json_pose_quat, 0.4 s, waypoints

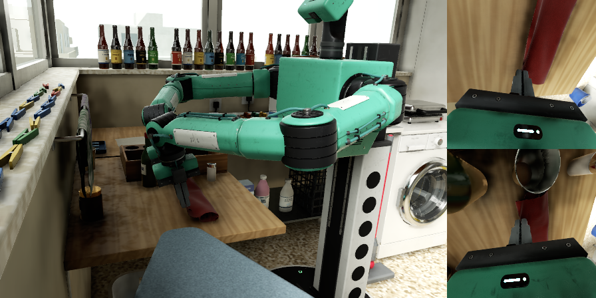R 559 -63 48, -24 2 -97, -97 6 24, 2. L 578 107 49, -24 1 -97, -97 7 24, 2. Camera 828 925 450, -38 -88 -28, -92 39 3
{"right": {"position": [0.559, -0.063, 0.048], "rotation": [0.081, 0.678, -0.725, -0.088], "gripper": 0.002}, "left": {"position": [0.578, 0.107, 0.049], "rotation": [0.084, 0.677, -0.726, -0.087], "gripper": 0.002}}

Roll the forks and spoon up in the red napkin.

{"right": {"position": [0.564, -0.063, 0.045], "gripper": 0.003}, "left": {"position": [0.582, 0.107, 0.046], "gripper": 0.003}}
